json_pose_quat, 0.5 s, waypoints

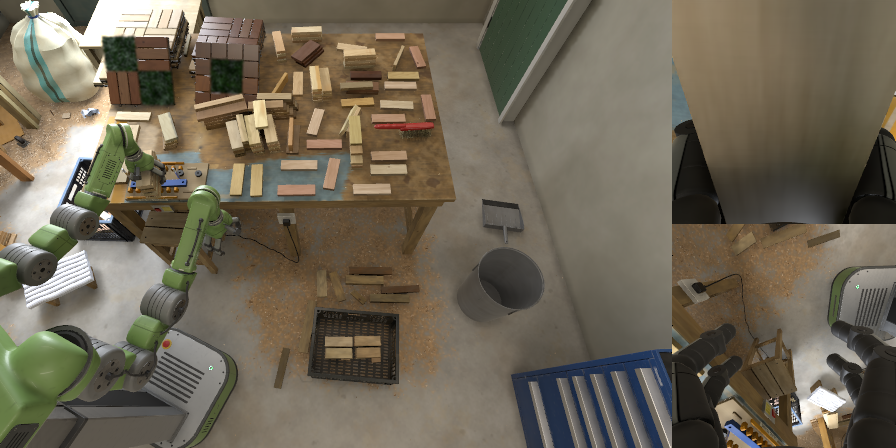R 559 -148 932, 0 0 -100, -100 0 0, 90, tips 18 -53 147, 18 53 147, -18 53 147, -18 -53 147. L 659 264 899, 0 0 -100, -58 81 0, 43, tips 18 29 145, 18 -30 146, -18 -31 146, -18 29 146. Base. Camera 240 -704 2091, 41 18 -89, 43 -90 2
{"right": {"position": [0.559, -0.148, 0.932], "rotation": [0.001, 0.707, -0.707, -0.002], "gripper": 0.090, "thumb": [0.018, -0.053, 0.147], "index": [0.018, 0.053, 0.147], "middle": [-0.018, 0.053, 0.147], "ring": [-0.018, -0.053, 0.147]}, "left": {"position": [0.659, 0.264, 0.899], "rotation": [0.001, 0.305, -0.952, 0.000], "gripper": 0.043, "thumb": [0.018, 0.029, 0.145], "index": [0.018, -0.030, 0.146], "middle": [-0.018, -0.031, 0.146], "ring": [-0.018, 0.029, 0.146]}, "base": [0.000, 0.000, 0.000]}

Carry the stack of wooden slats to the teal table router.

{"right": {"position": [0.560, -0.148, 0.932]}, "left": {"position": [0.660, 0.264, 0.900], "gripper": 0.029, "thumb": [0.018, 0.001, 0.134], "index": [0.017, 0.006, 0.132], "middle": [-0.019, 0.008, 0.129], "ring": [-0.019, -0.006, 0.132]}, "base": [0.011, 0.019, -0.004]}
